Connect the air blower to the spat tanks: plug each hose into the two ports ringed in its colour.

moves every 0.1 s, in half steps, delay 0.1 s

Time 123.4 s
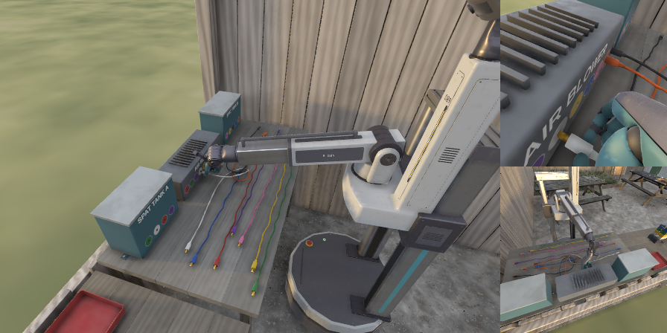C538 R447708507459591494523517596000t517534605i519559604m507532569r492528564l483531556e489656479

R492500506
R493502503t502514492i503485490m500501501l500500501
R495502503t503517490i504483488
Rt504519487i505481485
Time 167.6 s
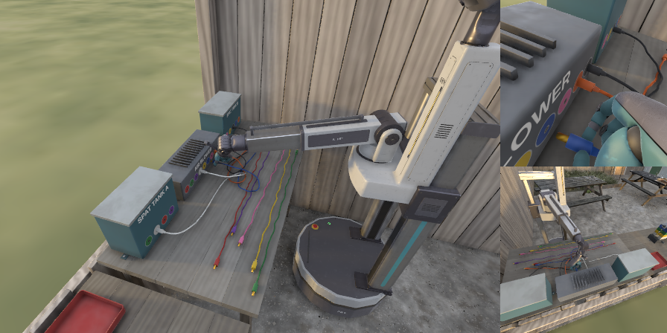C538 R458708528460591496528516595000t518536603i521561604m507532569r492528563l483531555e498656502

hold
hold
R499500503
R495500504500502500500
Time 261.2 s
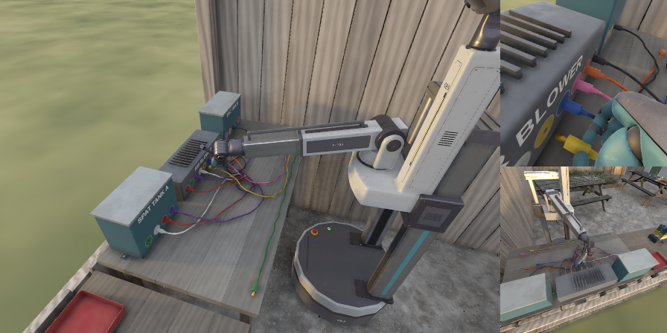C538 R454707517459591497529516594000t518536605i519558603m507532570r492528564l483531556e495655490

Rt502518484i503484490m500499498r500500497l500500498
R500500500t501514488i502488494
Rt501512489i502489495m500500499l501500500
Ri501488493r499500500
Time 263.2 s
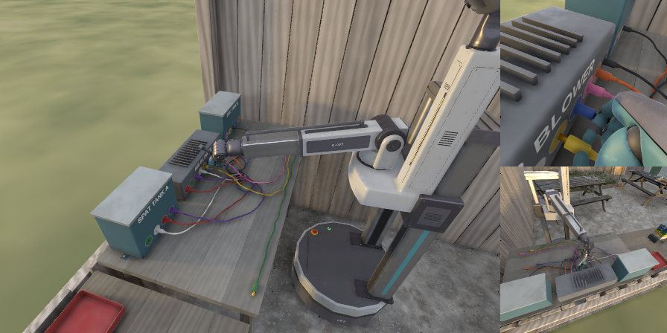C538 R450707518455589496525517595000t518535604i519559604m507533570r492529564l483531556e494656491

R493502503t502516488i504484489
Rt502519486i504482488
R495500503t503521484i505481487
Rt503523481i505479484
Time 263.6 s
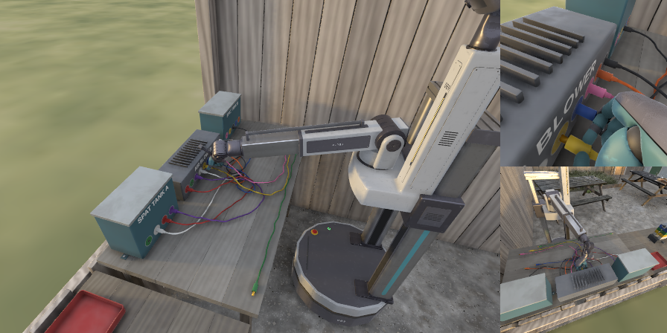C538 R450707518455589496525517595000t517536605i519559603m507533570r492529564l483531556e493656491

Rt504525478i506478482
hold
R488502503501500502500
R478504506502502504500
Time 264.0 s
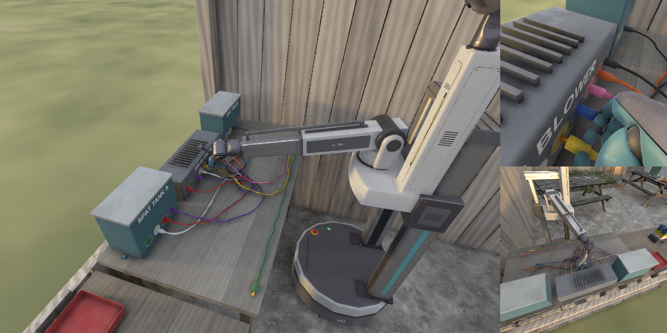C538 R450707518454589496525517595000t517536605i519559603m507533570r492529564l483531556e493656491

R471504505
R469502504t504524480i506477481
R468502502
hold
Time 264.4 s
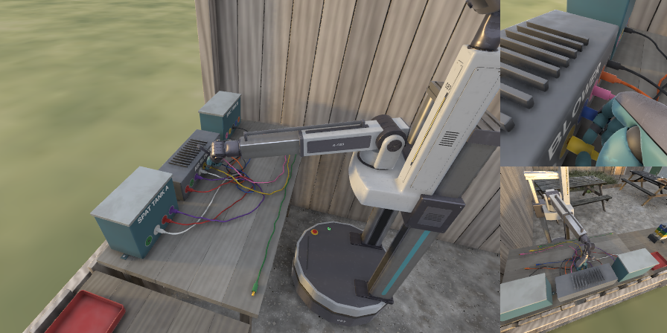C538 R447707519453588498526516595000t515537605i519559604m507533570r492529564l483531556e491657491

R480506500
R481506502
R487506502
R494504501
R496504502
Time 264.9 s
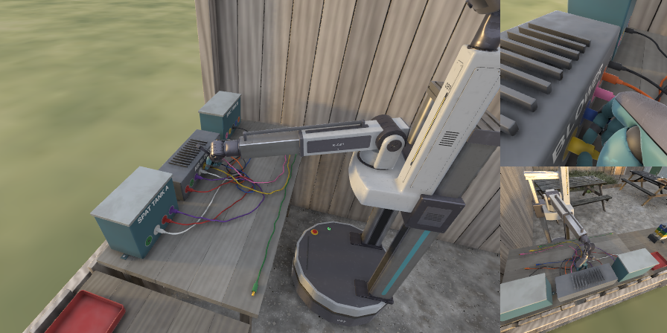C538 R447707519453588498526516595000t514537604i519560604m507533570r492529564l483531556e490657492

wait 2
R496502502t506523483i505478482
R496500502t502511493i502489493
R496498502t499500500i500501500r500500501
R498498501t500499500r500500499
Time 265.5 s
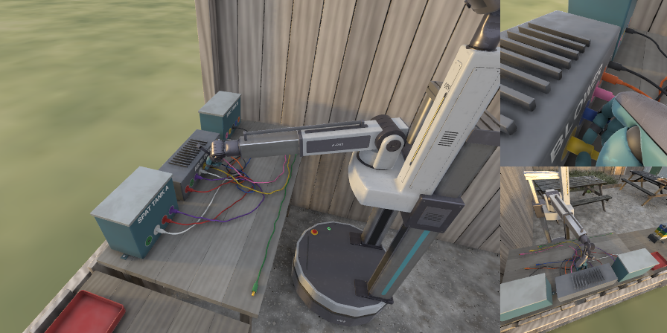C538 R447707519453588497525516595000t515537605i519559604m507533570r492529564l483531556e491657492

R502496499i500501500r500500499
R506490499t501499499r500500499
R515478499t500498500i500501500
R526464503500502500500t500494500i499505501m500500503r500500502l500500502
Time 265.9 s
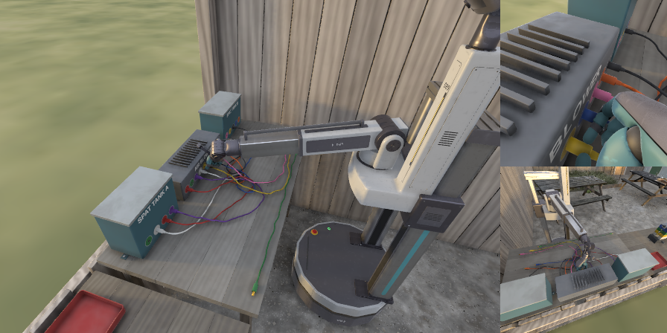C538 R447706519453588497525516595000t515535605i519561604m507533570r492529564l483531556e492656492

R543454517500512500500t501492501i499507501m500502506r499501507l500499505
R557454537501524497500t502494501m500501509r499501506l500501507
R567466566500536496500t502497499m500500509l500500506
R573480589499544494500m499502509r500500505l500501507
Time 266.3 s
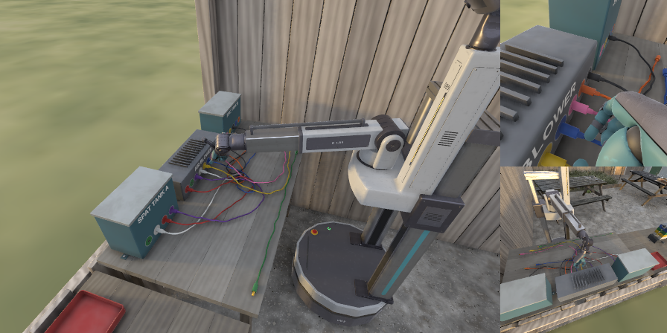C538 R456697522453588501533516593008t516528605i518568605m507534576r492530570l483530561e498648493

R576492599499550494500m499503507r500500505l500501505
R575498602501554493500r500501504l500502504
R575500602501558493500m500501503r500501503l500501502
R574502600498558492500l500501502
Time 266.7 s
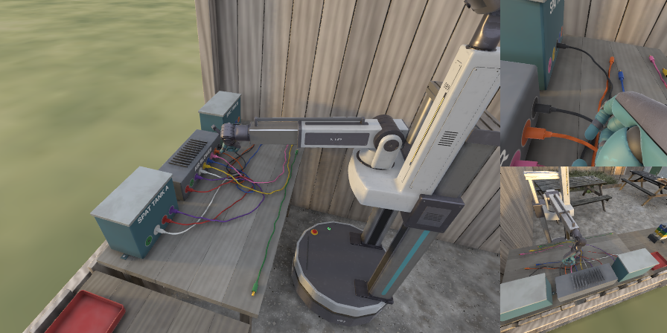C538 R472694542460590516563515576011t517527604i518569605m506536585r492530576l482532567e501645506

R574502600498558492500
R573502603497560493500l500500502
R577500605497562493500
R576502604497560493500
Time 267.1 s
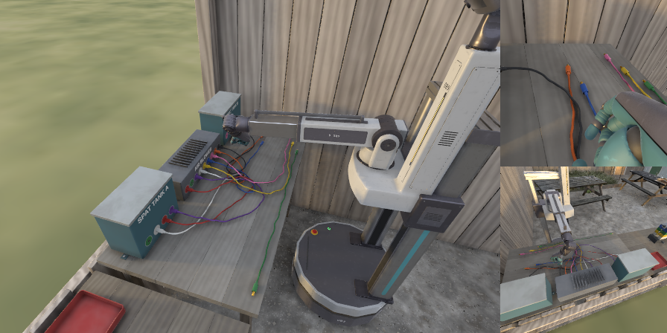C538 R486694560471592528587512549011t517527604i518569605m506536587r492531578l482532569e502645526

R575504602497556493500
R573508603496554495500
R575516602496554495500
R572526596496550495500
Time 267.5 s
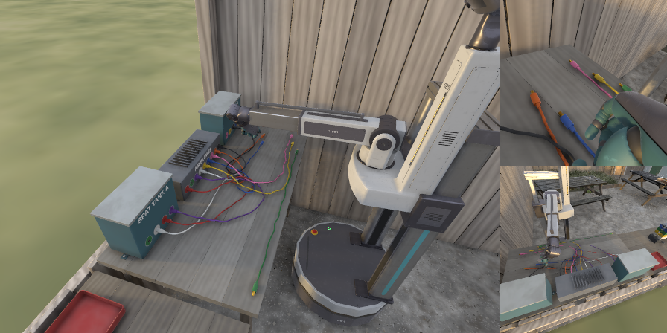C538 R505695584490594533599509504011t517527604i518569605m506536587r492531578l482532570e504646552

R562538584496540497500
R549544570497528499500
R529540546497516499500
R517534532499506498500
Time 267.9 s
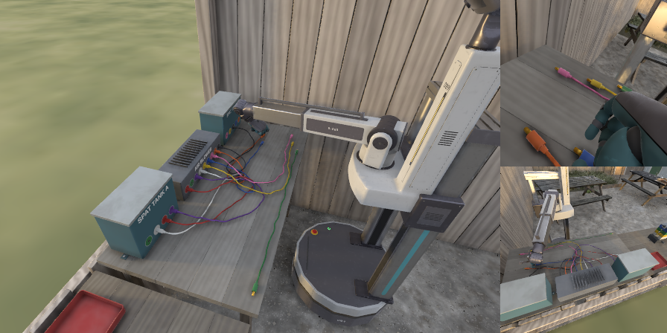C538 R518702601501595532596508474011t517527604i518569605m506536587r492531578l482532570e510652575

R507522514
hold
hold
hold
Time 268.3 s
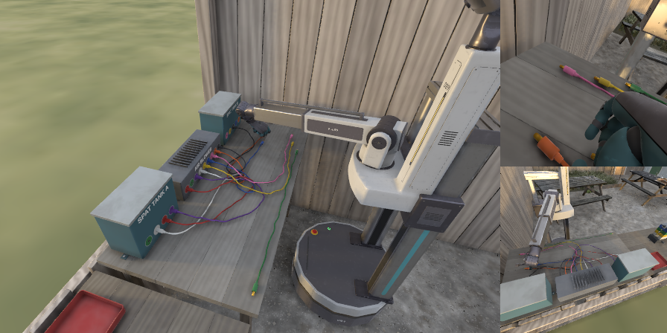C538 R521707605503595531596507472011t517527604i518569605m506536587r492531578l482532570e511656580

hold
R502506514500504500500
R506514526500510500500
R509528533500514500500
R508538531500516500500
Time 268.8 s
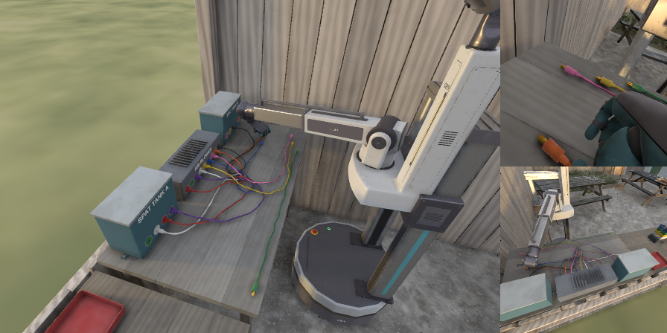C538 R521708607503595531595507470011t517527604i518569605m506536587r492531578l482532570e511657583

R507540523500512500500
R502536514500506500500
R501526506
R501518502
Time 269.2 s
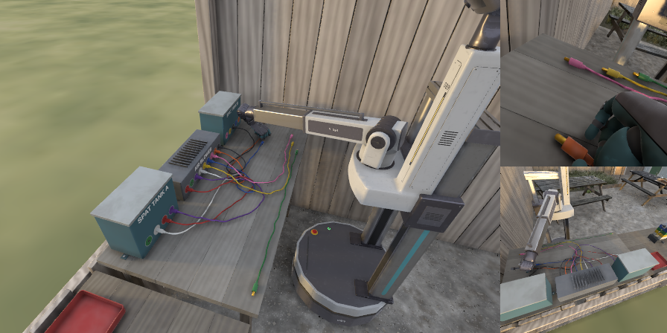C538 R523716613506595531592507461011t517527604i518569605m506536587r492531578l482532570e511664590

R500510500
hold
hold
Rt500502500
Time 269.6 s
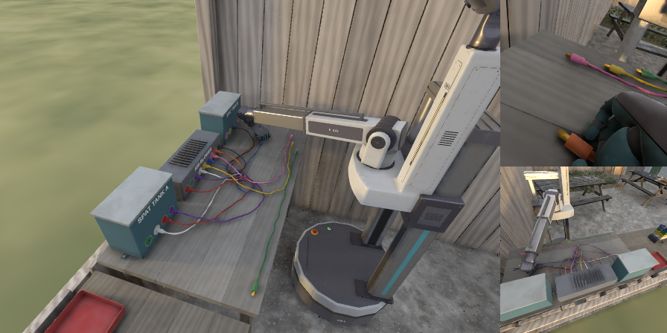C538 R523718613506595531592507461010t517527604i518568604m506536587r492531578l482532570e512666590

Rt500505500i500497501
hold
Rt500504500i500497501
Ri500496501
Rt500502500i500496500
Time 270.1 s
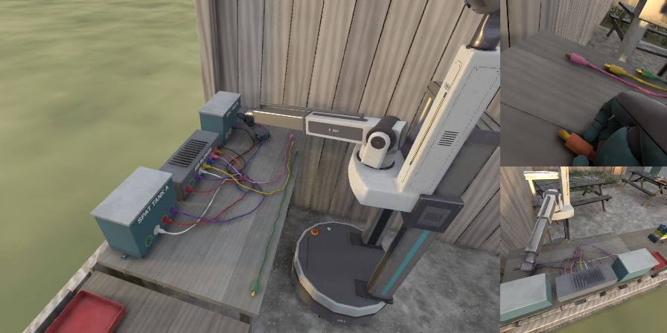C538 R523718613506595531592507461004t517531604i518565604m506536587r492531578l482532570e512666590

Rt500502500i500496500
Rt501502498i501497499m500500499
Rt502513493i503488493m500499496r500499497l501500498
Rt503522486i505480485m500498496r500499496l502499496
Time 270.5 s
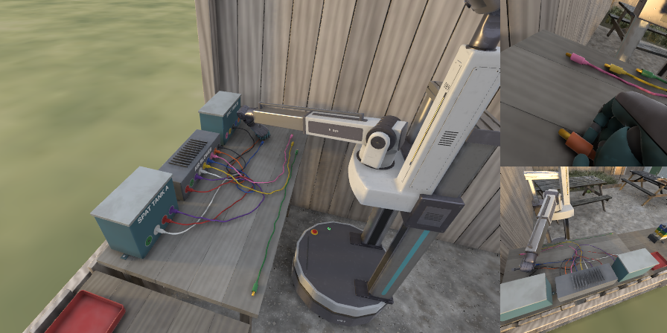C538 R523718613506595531592507461001t517533604i519561604m506536587r492531578l482532570e512666590

R498498501t503522486i504480485m500498496r500499496
R498486501t502519489i502482488m500498496r500499496l502499496
R498472501500496500500t502516492i503487492m500498496r500499496l501499496
R497462504501482502500t502512494i502490495m500499496r500499496l501499496
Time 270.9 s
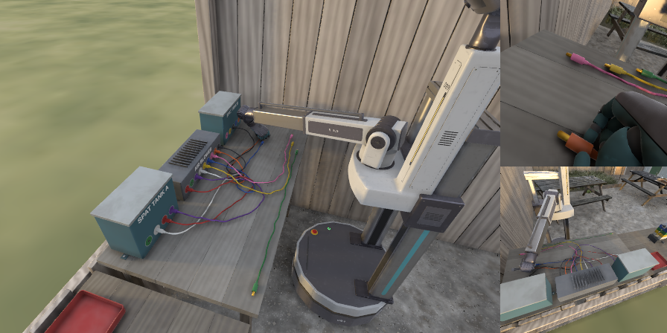C538 R523717613506595531592507461000t517535603i519559603m506534582r492530574l483531565e511665590

R493456508503468501500i502489494m501499496r500499496l501499496
R486450518503454501500m501499496r500499496l501500497
R481448525501446502500m500499496r500499496
R475452532502440504500t502513492i503487491m500499496r500499496l500501498
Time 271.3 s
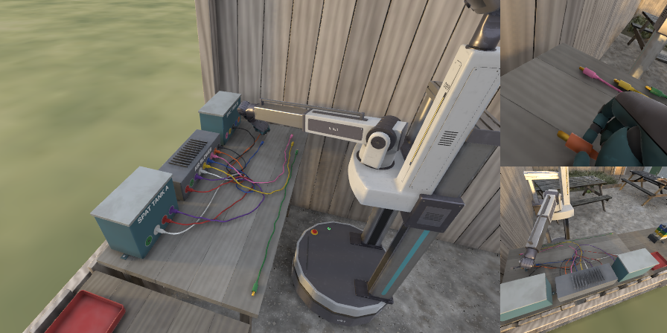C538 R522710615500595532597508476000t518535604i519560604m507533577r492528570l484530561e513657586

R471458538502438504500t502515490i504484489m500500496
R471470541502438504500t502518488i504482487l500501499
R470476543502438504500t503520486i505480485m500501498r499501498l500501499
R466484545500436504500t503523484i505479483m500501498
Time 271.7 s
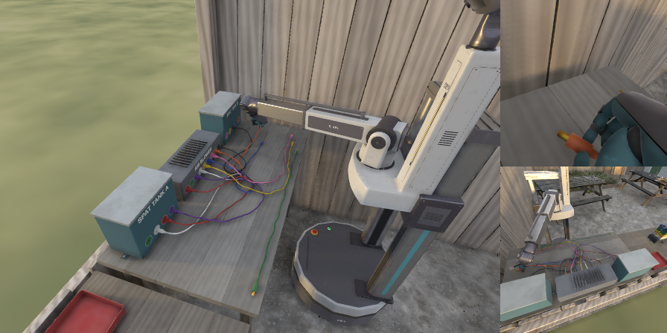C538 R515700623483595528596510524000t518535604i519560604m507532572r492527566l483531558e517649583

R465490548500436504500t504525482i506477481r500501498
R466500549501436506500r500501498
R466510549501438506500r500501498
R463518548500438504500
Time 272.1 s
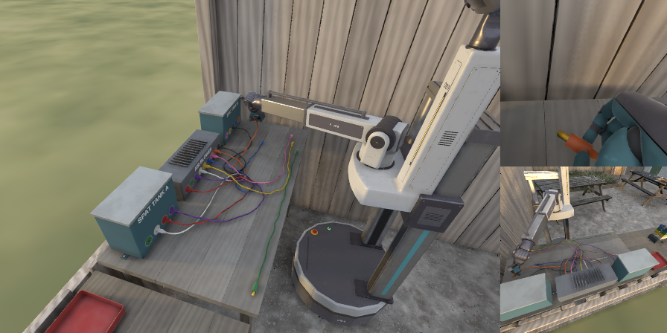C538 R508698632470594516575513565000t518536604i519559604m507533570r492528565l483531557e523647587

R461526547497438504500
R462530542497444504500
R467532533499454503500
R471532523499470503500
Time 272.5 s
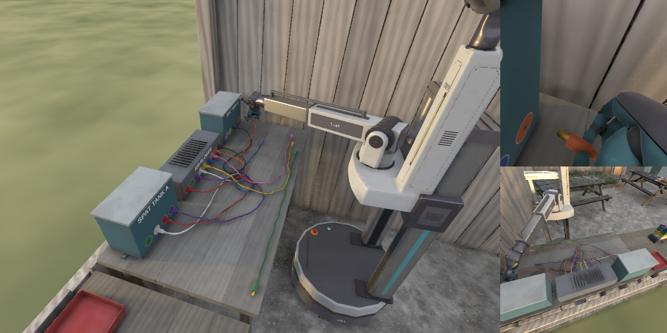C538 R500702641465593500541516590000t518536604i519559604m507533570r492529564l483531556e527651597

R476530514499484503500
R485520505499494503500t503523483i505479482r500500498
Rt503521485i505480485
R498500501t502516489i504484489m500499499r500500497l500500499
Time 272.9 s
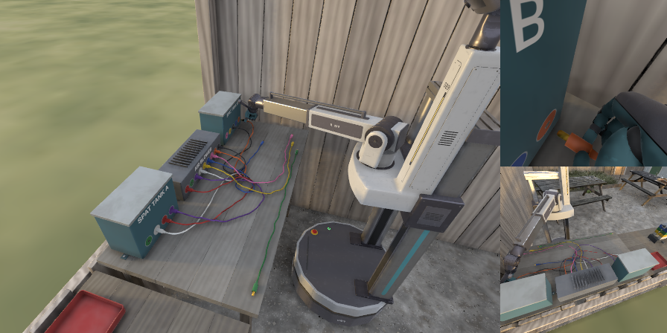C538 R495708644464593494527516595000t518536604i519559604m507533570r492529564l483531556e526655602

Rt501512492i503488492
Rt501511493i503488493r500500498
Rr499500500l501500501
R498500501501498502500
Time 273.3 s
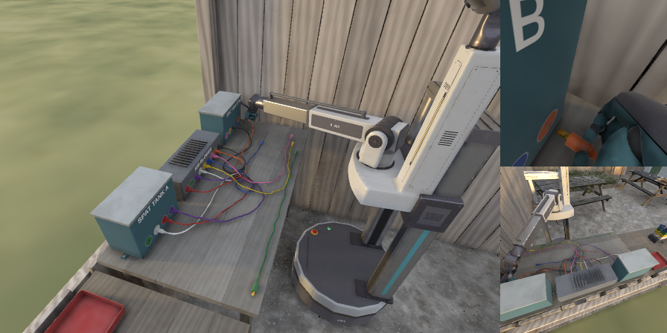C538 R495708644463593494527517595000t518536604i519560604m507532569r492529563l483531555e526656602

R493500503501496502500
R489500505501496502500
R489500505502496504500
R491500504
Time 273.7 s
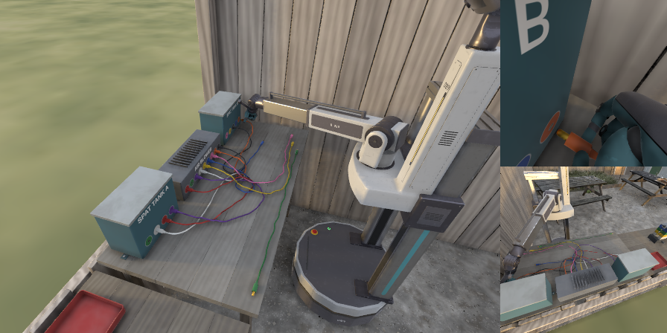C538 R494708645463593494525516596000t519536604i520560604m507532569r492529563l483531556e526656603

R491500504501498502500
R488500503
R488500503
R488500503
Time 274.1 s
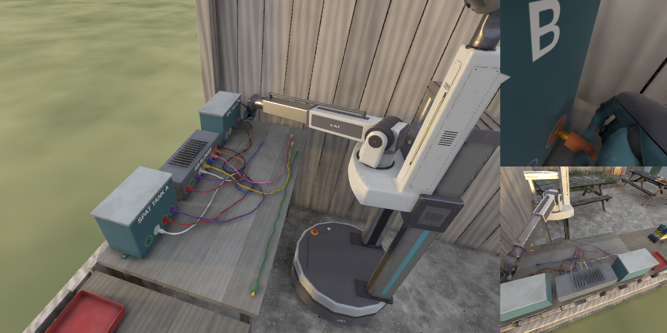C538 R492708646461592494523516596000t519536604i520560604m507532569r492529563l483531556e525656603

R489500505t501514492i502485490m500501501
R490500502t501516490i502483487
R492500502t502519488i504481485
Rt503521486i505479483
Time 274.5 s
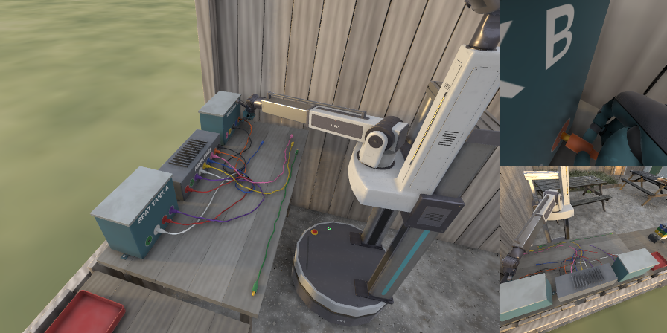C538 R490708647461592494523516596000t517536604i519560604m507532570r492529563l483531556e523657604

Rt504523484i505478481
Rt505524483i506477481
R489500501500502504500
R480498500502506510500
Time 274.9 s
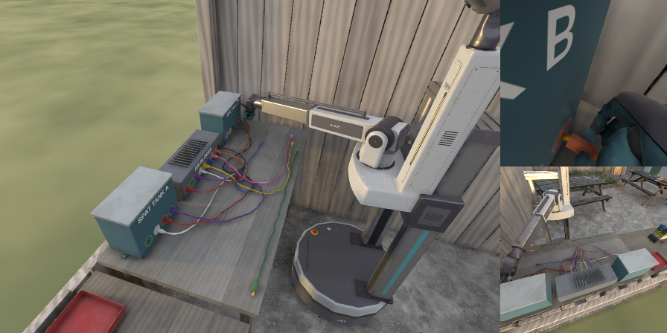C538 R490708647461592494523516596000t517536604i519559603m507533570r492529563l483531556e523657604

R472498502503506512500
R470500501503504512500
R469500499502500508500
R474502497500500504500
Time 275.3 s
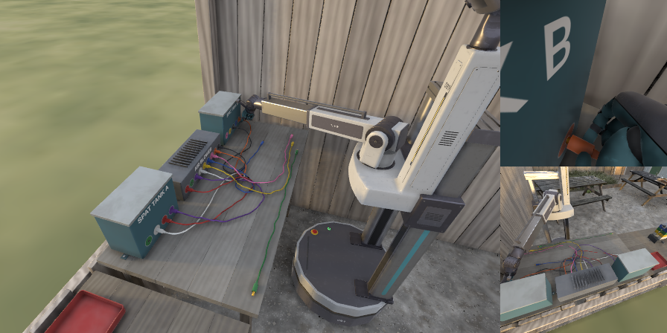C538 R488708647454589497526516595000t516536604i519559603m507533570r492529563l483531556e523658603

R477502498
R480502501
R485502501
R491502500
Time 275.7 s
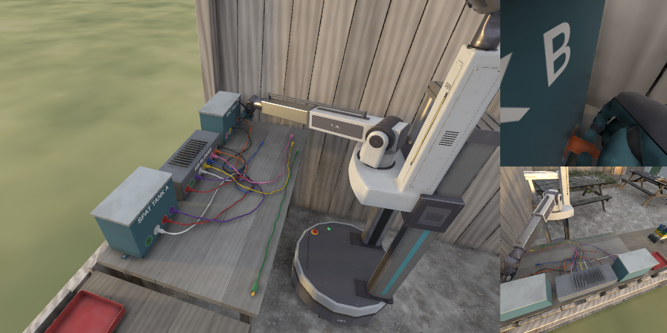C538 R487707648452588498526517595000t515536604i519559603m507533570r492529563l483531556e523658604

R495502498501498497500
R492502497
Rt505524482
hold
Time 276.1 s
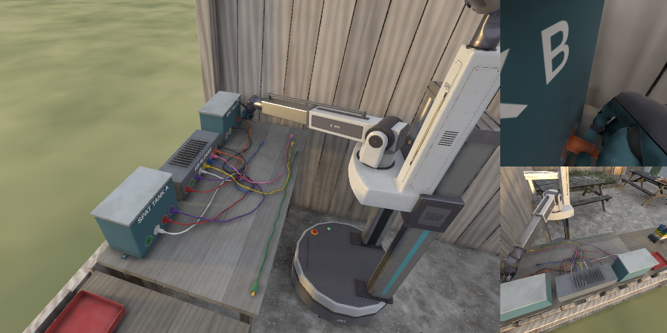C538 R487708648453588498526517595000t516536604i519559603m507533570r492529563l483531556e524658603

hold
R493502499t503513492i503487492l500500501
R497500499t501500500i500499500l500500501
Rt500499500i500501500l501500500
R497498499l501500500
R501496497t500499499i500500499
